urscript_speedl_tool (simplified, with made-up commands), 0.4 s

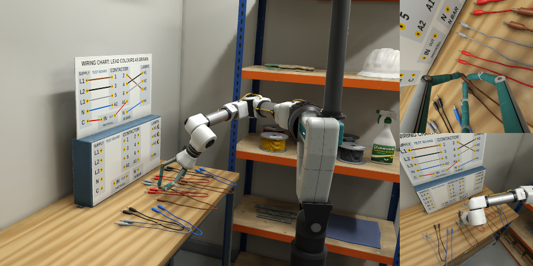R -124 625 1543, -55 82 17, 78 57 -25, 15, tips 0 -22 200, 10 2 196, -10 3 196. Base. Camera 1525, 1 24 97, 100 -5 0

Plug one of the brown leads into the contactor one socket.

speedl(in_tool([0.026, -0.203, -0.062, 0.00, 0.03, 0.04]), a=5)
rq_move(255)
set_thumb([0.000, 0.000, 0.000])
set_index([0.000, 0.000, 0.000])
set_middle([0.000, 0.000, 0.000])
set_base([0.000, 0.000, 0.000])
